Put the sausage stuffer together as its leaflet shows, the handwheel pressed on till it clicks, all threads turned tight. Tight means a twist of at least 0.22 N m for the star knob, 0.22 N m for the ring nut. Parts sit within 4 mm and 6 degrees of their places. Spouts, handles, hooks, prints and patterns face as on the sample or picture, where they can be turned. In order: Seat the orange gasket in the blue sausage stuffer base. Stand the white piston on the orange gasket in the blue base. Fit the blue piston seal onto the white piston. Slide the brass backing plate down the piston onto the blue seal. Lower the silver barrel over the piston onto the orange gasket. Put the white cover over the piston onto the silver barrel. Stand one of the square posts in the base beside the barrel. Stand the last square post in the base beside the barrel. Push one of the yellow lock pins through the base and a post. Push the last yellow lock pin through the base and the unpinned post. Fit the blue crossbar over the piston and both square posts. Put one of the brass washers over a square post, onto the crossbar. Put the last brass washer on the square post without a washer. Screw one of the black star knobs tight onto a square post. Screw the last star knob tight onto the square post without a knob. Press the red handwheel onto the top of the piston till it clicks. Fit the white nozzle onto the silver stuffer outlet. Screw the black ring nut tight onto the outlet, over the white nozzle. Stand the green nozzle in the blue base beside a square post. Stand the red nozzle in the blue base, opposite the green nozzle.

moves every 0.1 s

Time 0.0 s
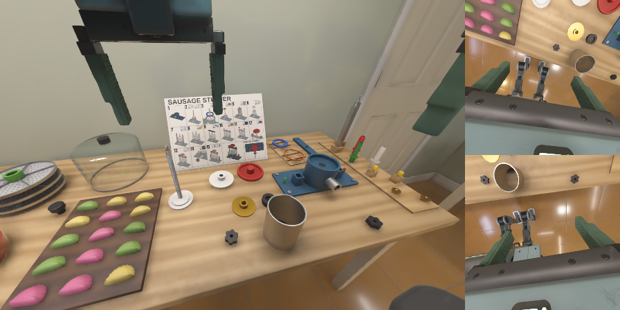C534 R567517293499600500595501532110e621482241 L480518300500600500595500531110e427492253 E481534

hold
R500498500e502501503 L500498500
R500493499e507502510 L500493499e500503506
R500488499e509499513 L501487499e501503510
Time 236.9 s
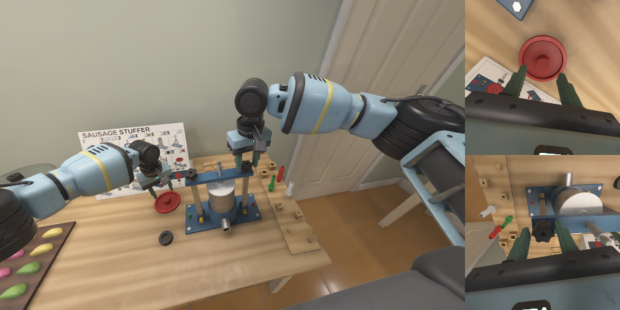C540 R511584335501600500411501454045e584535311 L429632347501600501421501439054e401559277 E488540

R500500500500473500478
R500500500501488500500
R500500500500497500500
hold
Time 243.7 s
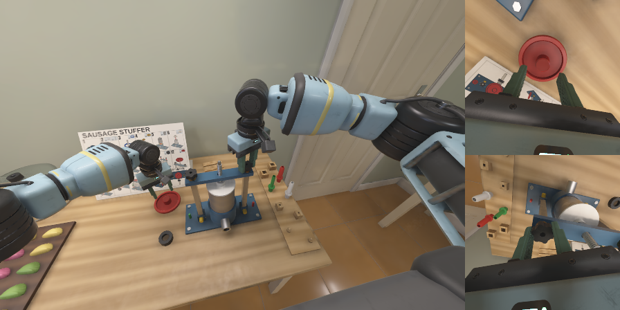C540 R511585335501600500420501439032e584535311 L429632347501600501421501439054e401559277 E488540

hold
hold
hold
R500500500500512500500
R500500500500534500500
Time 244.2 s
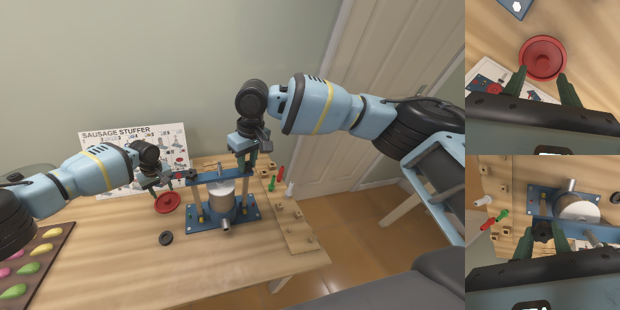C540 R511585335501600500413501451032e584535311 L429632347501600501421501439054e401559277 E488540

R500500500500549500500e499497500
R500500500500554500500
R500500500500555500500
R501500500500554500500e500495499
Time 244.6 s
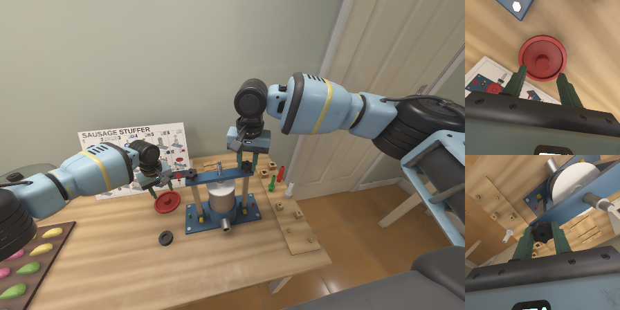C540 R511585335501600500404501529032e584534311 L429631347501600501421501439054e401559277 E488540

R501500500500554500500
R501500500500555500500
R501500500500554500500e499497500
R501500500500554500500
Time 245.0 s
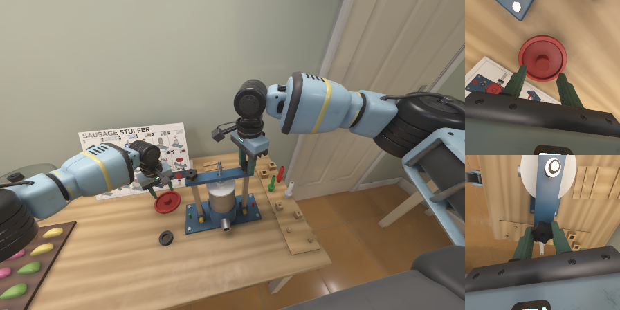C540 R511585336502600500456501590032e583533311 L429632347501600501421501439054e401559277 E488540

R501500500500555500500e500494499
R501500500500554500500
R501500500500555500500
R501500500500555501500e501495499
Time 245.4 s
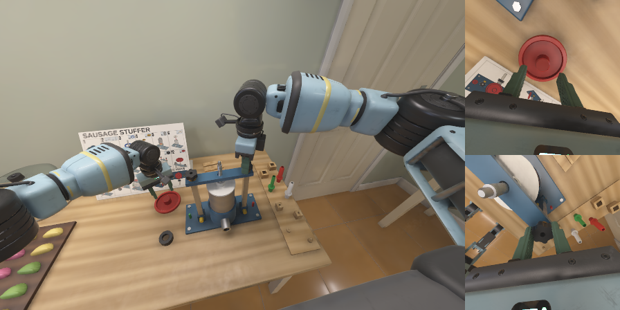C540 R511585336502600499535500594032e583532311 L429632347501600501421501439054e401559277 E488540

R501500499500554501500
R501500499500554500500
R501500500500554500500e500494499
R500500500500555501500
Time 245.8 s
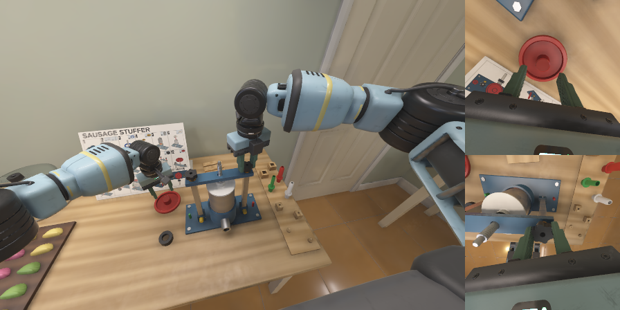C540 R511585336501600499592499538032e583529311 L429632347501600501421501439054e401559277 E488540

R500500499500555500500
R500500499500554500500e501492498
R500500500500549500500
R500500500500541500500
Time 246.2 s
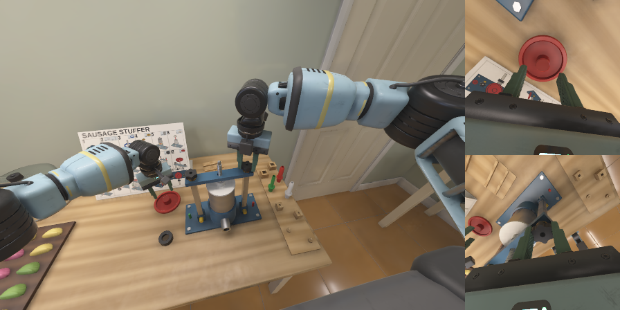C540 R511585336500600499593499464032e584526310 L429632347501600501421501439054e401559277 E488540

R500500500500528500500
R499500500500513500500
hold
hold
R499500499500502500516
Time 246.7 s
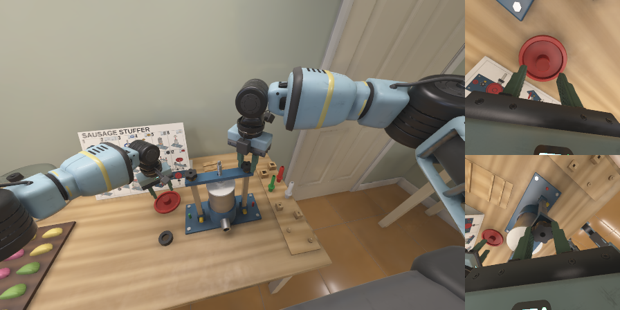C540 R511585336500600499586499449032e584526310 L429631347501600501421501439054e401559277 E488540

hold
hold
hold
hold
hold
